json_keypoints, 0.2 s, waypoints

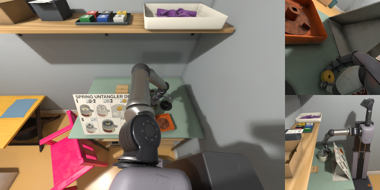R -7 -491 13, 0 0 -100, 73 68 0, 20, tips 13 23 104, 20 55 105, 5 56 105, -8 34 49. Base. Head -86 52. Camera 55 -79 693, 5 -62 -78, -100 -7 0
{"arm": {"points": [-7.0, -491.1, 132.7, -21.6, -504.2, 12.6, 7.6, -476.9, 12.8], "thumb": [12.6, 23.2, 104.1], "index": [20.0, 55.5, 105.0], "middle": [4.7, 56.1, 104.9], "ring": [-8.4, 34.3, 49.2]}, "base": [0.0, 0.0, 0.000], "head": [-1.497, 0.900]}

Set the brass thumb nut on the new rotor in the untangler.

{"arm": {"points": [-6.3, -491.1, 149.7, -15.8, -499.2, 29.7, 2.2, -481.8, 29.7], "thumb": [14.7, 42.7, 97.1], "index": [18.5, 45.6, 102.0], "middle": [5.2, 46.4, 100.8], "ring": [-8.4, 35.2, 48.0]}}
